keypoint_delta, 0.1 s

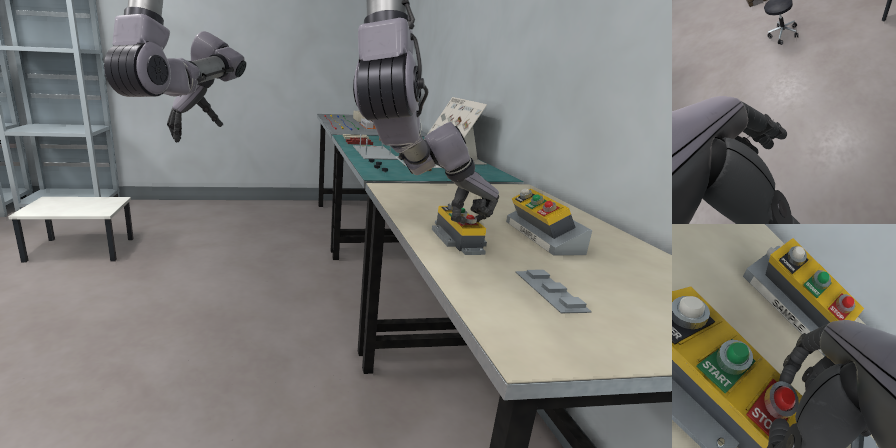R 338 351 1021, -1 100 -1, 95 1 30, 20, tips 14 22 108, 23 69 110, 5 45 62, -12 43 56, -28 40 51. L -375 188 1273, 23 92 33, 95 -28 13, 96, tips 15 12 123, 26 -105 124, 5 -106 125, -16 -106 122, -40 -102 103. Base. Camera 1211, 1 34 94, 100 -4 0

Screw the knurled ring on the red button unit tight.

R502499500506500484495500521t501500500i500500500m500499505r500499504l500499503 L500500500501500500501500500 B500500500
